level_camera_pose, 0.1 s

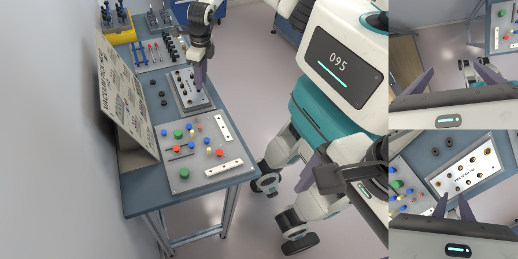R 3 577 688, 0 100 0, 40 0 92, 33. L 204 404 114, 0 100 0, -30 0 95, 128. Base. Camera 653, -3 78 62, 100 4 0
R501644422500600500540500592033 L551601279500600500470500595128 B500500500

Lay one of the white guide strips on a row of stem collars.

R505643412500600500554500584033
